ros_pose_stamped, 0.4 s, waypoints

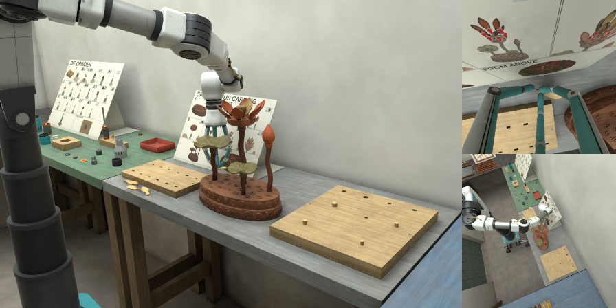R 603 -121 46, -4 -6 -100, -57 -82 7, 11, tips 0 -18 199, 6 3 200, -7 9 201. Base. Camera -303 -1208 543, 63 71 -31, 74 -68 -4
pose: {position: {x: 0.6030, y: -0.1214, z: 0.0460}, orientation: {x: 0.954, y: -0.299, z: -0.009, w: 0.034}}
gripper: {position: 0.0107}
thumb: {thumb_x: 0.0000, thumb_y: -0.0175, thumb_z: 0.1990}
index: {index_x: 0.0057, index_y: 0.0032, index_z: 0.2000}
middle: {middle_x: -0.0069, middle_y: 0.0087, middle_z: 0.2007}
base: {forward: 0.0000, left: 0.0000, turn_left: 0.000}

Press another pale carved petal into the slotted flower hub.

pose: {position: {x: 0.5447, y: -0.0351, z: 0.0545}, orientation: {x: 0.976, y: -0.203, z: -0.060, w: 0.058}}
gripper: {position: 0.0000}
thumb: {thumb_x: 0.0000, thumb_y: -0.0177, thumb_z: 0.1991}
index: {index_x: -0.0032, index_y: 0.0040, index_z: 0.1974}
middle: {middle_x: 0.0017, middle_y: 0.0044, middle_z: 0.1975}
